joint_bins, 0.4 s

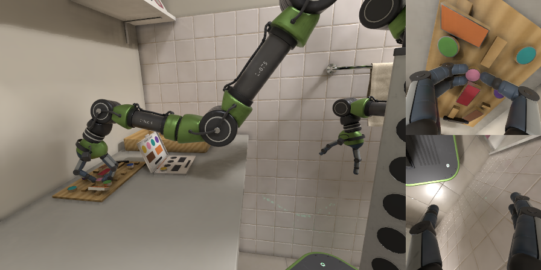R joints 4 -47 136 -1 -110 -4, 175 -226 738, 31 0 -95, 95 0 31, 126, tips 0 -75 146, 12 74 147, -12 74 147. L joints 45 29 75 -13 -69 -159, 496 670 809, -2 -4 -100, 42 91 -4, 19, tips 0 19 129, 12 -17 131, -12 -17 131. Torso joints 560. Base. Camera -248 741 1130, 81 -52 -26, -56 -83 -5

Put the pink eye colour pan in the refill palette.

129 128 128 128 128 127 255 128 128 128 128 128 128 128 128 128 128 129 135 129 120 126 34 128 128 128 128 128 128 128 128 128 128 128 128 128
